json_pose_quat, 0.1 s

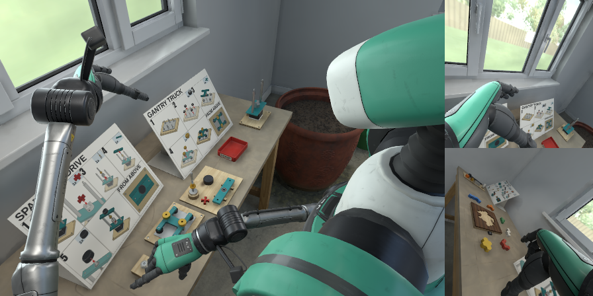R 342 211 174, 30 33 -89, 37 82 43, 72, tips 15 -12 123, 15 106 124, 6 43 74, -10 40 67, -22 39 59. L 545 70 549, 13 -83 -53, -99 -6 -15, 96, tips 15 12 123, 21 -106 124, 4 -106 125, -13 -107 122, -28 -104 102. Base. Camera 27 351 844, 50 -58 -65, -76 -65 0
{"right": {"position": [0.342, 0.211, 0.174], "rotation": [0.114, 0.219, 0.948, 0.200], "gripper": 0.072, "thumb": [0.015, -0.012, 0.123], "index": [0.015, 0.106, 0.124], "middle": [0.006, 0.043, 0.074], "ring": [-0.010, 0.040, 0.067], "little": [-0.022, 0.039, 0.059]}, "left": {"position": [0.545, 0.070, 0.549], "rotation": [0.279, 0.613, -0.625, 0.393], "gripper": 0.096, "thumb": [0.015, 0.012, 0.123], "index": [0.021, -0.106, 0.124], "middle": [0.004, -0.106, 0.125], "ring": [-0.013, -0.107, 0.122], "little": [-0.028, -0.104, 0.102]}, "base": [0.000, 0.000, 0.000]}

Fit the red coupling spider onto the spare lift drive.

{"right": {"position": [0.343, 0.208, 0.174], "rotation": [0.113, 0.220, 0.948, 0.202], "index": [0.016, 0.106, 0.124], "ring": [-0.010, 0.040, 0.066], "little": [-0.021, 0.039, 0.059]}, "left": {"position": [0.546, 0.066, 0.549], "rotation": [0.278, 0.614, -0.626, 0.392]}, "base": [0.018, -0.040, -0.009]}
